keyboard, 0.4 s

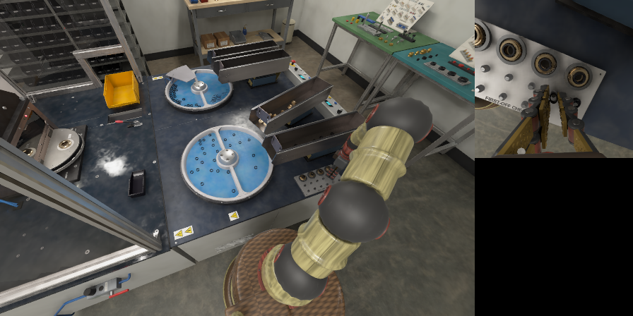R 513 881 517, 0 100 0, 72 0 70, 13. Base. Camera 903, 0 81 58, 100 0 0

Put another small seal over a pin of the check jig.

> a2 w1 x1
